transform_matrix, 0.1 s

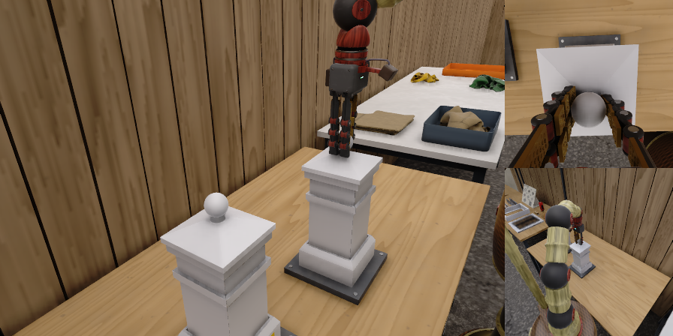R 423 493 1084, 1 2 -100, 19 -98 -1, 37. Base. Camera -13 1147 1388, 69 -59 -42, -67 -74 -5
matrix: 0.981 0.194 0.007 0.423 0.194 -0.981 0.017 0.493 0.011 -0.015 -1.000 1.084; gripper: 0.037
base: 0.000 0.000 0.000

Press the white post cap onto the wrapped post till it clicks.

matrix: 0.981 0.194 0.004 0.422 0.194 -0.981 -0.003 0.492 0.003 0.004 -1.000 1.063; gripper: 0.000
